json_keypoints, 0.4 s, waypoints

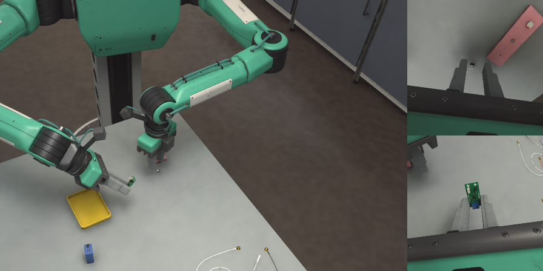R 680 -164 89, 24 71 -66, 94 0 34, 19. L 581 -49 36, 0 -1 -100, -59 81 -1, 26. Camera 1401 -311 1030, -63 30 -71, 35 93 9
{"right": {"points": [651.2, -249.4, 168.5, 661.9, -164.5, 82.1, 698.4, -164.4, 95.5]}, "left": {"points": [580.1, -48.0, 156.3, 567.1, -30.3, 36.1, 594.1, -67.4, 36.5]}}

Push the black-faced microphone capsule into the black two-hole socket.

{"right": {"points": [651.9, -247.8, 168.2, 671.1, -162.8, 85.1, 689.9, -162.7, 92.0]}, "left": {"points": [580.8, -46.9, 156.3, 575.4, -39.8, 36.2, 587.2, -55.9, 36.4]}}
